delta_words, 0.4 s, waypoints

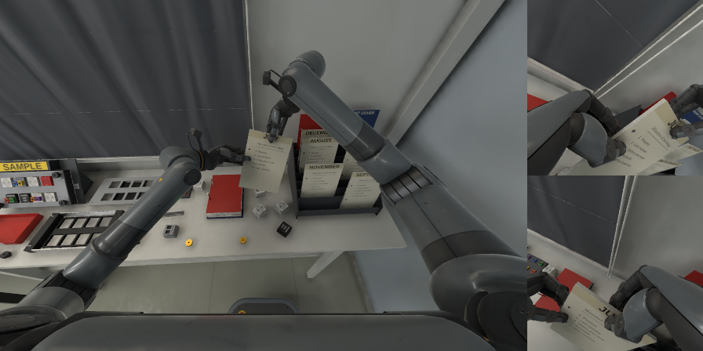R 25 370 471, -28 86 -43, -8 42 90, 3, tips 16 35 123, 24 54 124, 6 54 124, -13 54 120. L -59 426 435, 96 27 2, 14 -44 -89, 3, tips 17 -34 123, 24 -53 124, 6 -54 124, -13 -53 122. Base. Head 0 50. Camera 722, 0 77 64, 100 0 0

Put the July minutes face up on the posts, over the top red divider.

R right 0 tipaway 0 open 11t500494500i501508500m500508500r499508500 L right 0 close 3t504469486i499516492m500508496r500506497 B500500500
